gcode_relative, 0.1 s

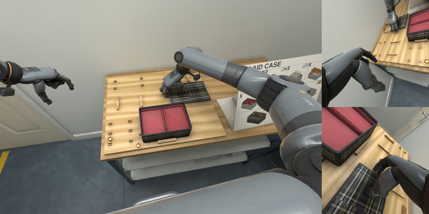R 610 -193 42, -1 -17 -99, 7 98 -17, 59, tips 17 9 124, 27 84 125, 6 84 125, -13 40 67. L 564 273 214, 1 0 -100, -68 74 -1, 49, tips 17 -2 124, 28 -90 124, 6 -44 75, -13 -40 67. Base. Head -13 55. Camera 121 -16 649, 56 -13 -82, -22 -98 0

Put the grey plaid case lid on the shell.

T1 G91 G1 X0.0 Y0.0 Z0.0 A0.0 B0.0 C0.0 S55.6
T1 M100 (thumb) -0.1 2.1 0.0
T1 M100 (index) -0.4 -2.2 0.1
T1 M100 (middle) 0.0 -2.3 0.5
T2 G91 G1 X0.0 Y0.0 Z0.0 A0.0 B0.0 C0.0 S48.7
